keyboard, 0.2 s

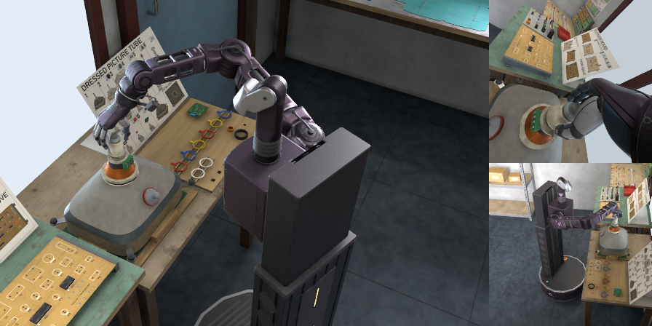R -317 1056 1158, -1 100 0, -84 0 -55, 47, tips 13 9 104, 18 69 105, 3 69 105, -10 69 102, -23 71 92. Base. Camera 2067, 2 70 72, 100 -3 0

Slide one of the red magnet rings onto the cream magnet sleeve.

> r29
